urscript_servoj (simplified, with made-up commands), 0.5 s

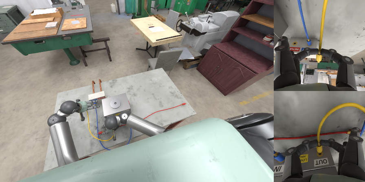R joints 8 1 -50 95 -46 -85 4, 351 105 20, 17 12 -98, -7 99 11, 3, tips 0 -12 128, 23 89 140, 0 8 129, -23 79 144. L joints 2 4 15 108 -60 -79 -42, 541 279 104, 45 0 -89, -2 100 -1, 2, tips 0 11 128, 23 -89 140, 0 -9 129, -23 -84 143. Torso joints 920. Base. Camera 123 -19 777, 55 -16 -82, -28 -96 0
right: servoj([0.1317, 0.0206, -0.8732, 1.6578, -0.8074, -1.4916, 0.0656])
right: rq_move(250)
right: set_thumb([0.000, -0.012, 0.128])
right: set_index([0.023, 0.089, 0.140])
right: set_middle([0.000, 0.008, 0.129])
right: set_ring([-0.023, 0.079, 0.144])
left: servoj([0.0412, 0.0650, 0.2625, 1.8801, -1.0410, -1.3807, -0.7314])
left: rq_move(251)
left: set_thumb([0.000, 0.011, 0.128])
left: set_index([0.023, -0.089, 0.140])
left: set_middle([0.000, -0.009, 0.129])
left: set_ring([-0.023, -0.084, 0.143])
set_torso([0.920])
set_base([0.000, 0.000, 0.0000])

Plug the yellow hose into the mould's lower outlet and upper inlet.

right: servoj([0.1623, 0.0052, -0.8529, 1.6181, -0.8134, -1.4784, 0.0429])
right: rq_move(255)
right: set_thumb([0.000, 0.004, 0.117])
right: set_index([0.023, 0.090, 0.140])
right: set_middle([0.000, -0.016, 0.111])
right: set_ring([-0.023, 0.079, 0.145])
left: servoj([0.0421, 0.0658, 0.2617, 1.8784, -1.0400, -1.3803, -0.7314])
left: rq_move(255)
left: set_thumb([0.000, -0.004, 0.117])
left: set_index([0.023, -0.088, 0.140])
left: set_middle([0.000, 0.016, 0.110])
